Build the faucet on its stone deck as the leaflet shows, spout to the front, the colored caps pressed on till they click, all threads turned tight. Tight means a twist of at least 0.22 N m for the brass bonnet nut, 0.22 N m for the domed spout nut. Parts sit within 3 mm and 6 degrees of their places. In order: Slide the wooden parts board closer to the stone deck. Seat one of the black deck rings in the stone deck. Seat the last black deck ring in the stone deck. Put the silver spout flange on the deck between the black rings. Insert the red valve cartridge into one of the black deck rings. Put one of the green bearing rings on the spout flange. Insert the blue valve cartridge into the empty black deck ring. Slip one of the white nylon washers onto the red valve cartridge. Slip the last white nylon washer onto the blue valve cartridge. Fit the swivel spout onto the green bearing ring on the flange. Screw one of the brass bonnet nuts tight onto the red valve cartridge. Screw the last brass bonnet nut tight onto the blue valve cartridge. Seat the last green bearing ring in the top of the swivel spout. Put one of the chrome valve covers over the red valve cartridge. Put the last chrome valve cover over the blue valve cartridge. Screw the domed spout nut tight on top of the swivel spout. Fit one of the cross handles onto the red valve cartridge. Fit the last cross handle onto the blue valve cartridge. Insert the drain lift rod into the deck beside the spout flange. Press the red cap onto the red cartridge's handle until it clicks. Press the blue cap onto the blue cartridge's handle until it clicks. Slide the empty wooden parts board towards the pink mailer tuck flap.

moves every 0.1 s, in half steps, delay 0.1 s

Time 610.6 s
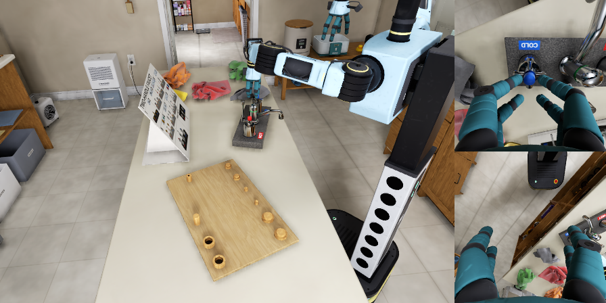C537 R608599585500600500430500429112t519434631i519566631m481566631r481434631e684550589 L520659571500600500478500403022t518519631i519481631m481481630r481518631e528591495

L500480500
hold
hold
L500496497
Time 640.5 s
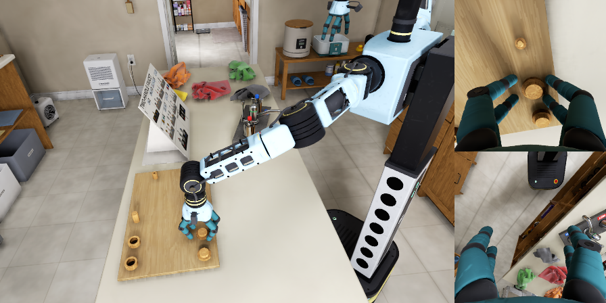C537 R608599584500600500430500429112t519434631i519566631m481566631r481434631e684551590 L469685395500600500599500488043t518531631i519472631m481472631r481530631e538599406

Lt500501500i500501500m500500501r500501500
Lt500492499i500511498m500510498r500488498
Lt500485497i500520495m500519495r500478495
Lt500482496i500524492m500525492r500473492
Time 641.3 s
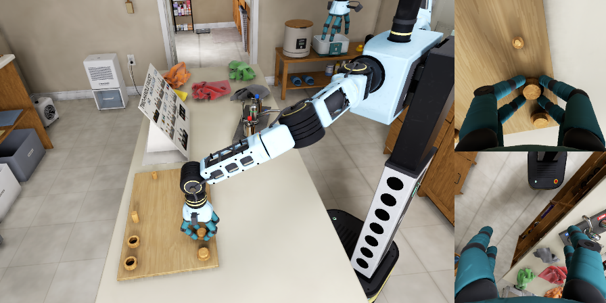C537 R608599584500600500430500429112t519434631i519566631m481566631r481434631e684551590 L469685394500600500599500488020t518520629i519485628m481485628r481519629e538600406

L504432502t500503500i500498500m500498500r500502500
L508402501t500506500i500493500m500493500r500506500
L520386502t500512501i500484501m500484502r500513501
L534380500t500523502i500472502m500472503r500524502e557492460
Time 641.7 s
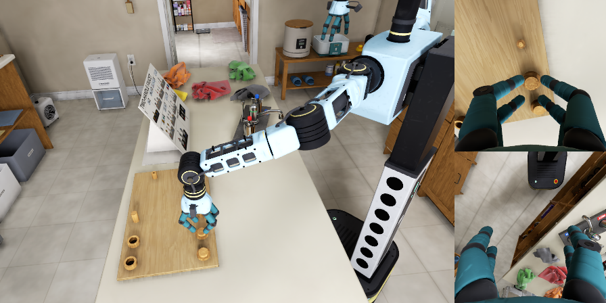C537 R608599584500600500430500429112t519434631i519566631m481566631r481434631e684551590 L469675395500600500599500487027t518524629i519482629m481482628r481522629e541598403

L555384503t500529502i500466503m500466503r500531502
L575392505i500473501m500473501
L592400507
L602408506r500507499
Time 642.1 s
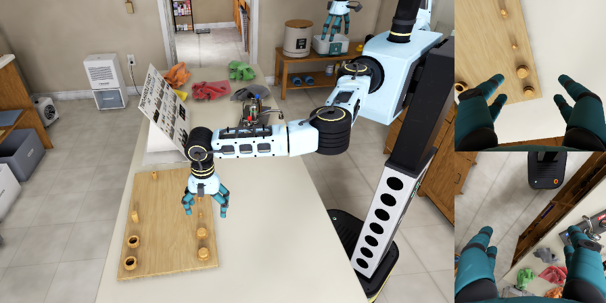C537 R608599584500600500430500429112t519434631i519566631m481566631r481434631e684551590 L477657396500600500599500488088t518553632i519449632m481450632r481551632e552597396

L596420506m500497500
L580436506m500498500
L556456505i500499500
L532474504
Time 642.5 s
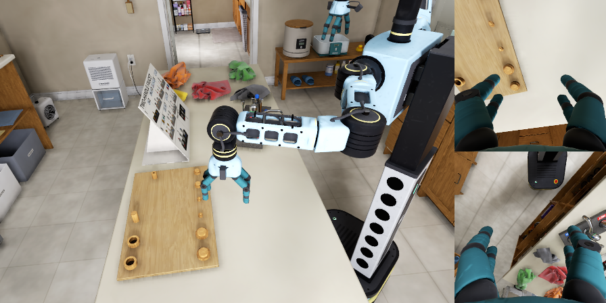C537 R608599584500600500430500429112t519434631i519566631m481566631r481434631e684551589 L491645397499600500599501488094t518555631i519445631m481445631r481555631e566595390

hold
hold
L506498500
hold
hold
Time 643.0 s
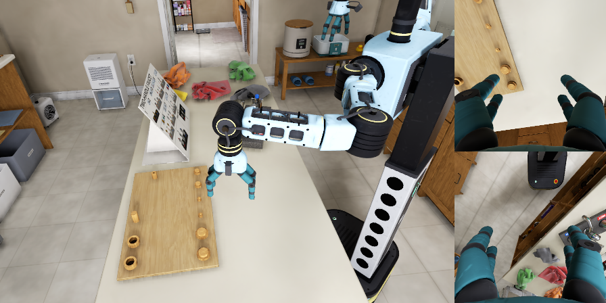C537 R608599584500600500430500429112t519434631i519566631m481566631r481434631e684551589 L493643397500600500599500488094t518555631i519445631m481445631r481556631e570594390

hold
hold
hold
hold
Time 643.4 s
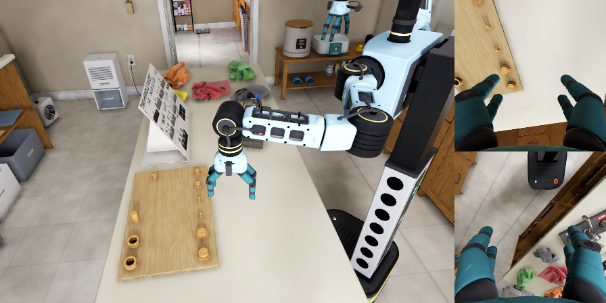C537 R608599584500600500430500429112t519434631i519566631m481566631r481434631e684551589 L494643397500600500599500488094t518555631i519445631m481445631r481556631e570594390

hold
hold
hold
hold
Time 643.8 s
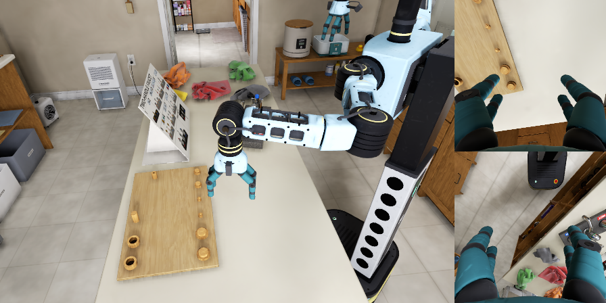C537 R608599584500600500430500429112t519434631i519566631m481566631r481434631e684551589 L494643397500600500599500488094t518555631i519445631m481445631r481556631e570594390

done
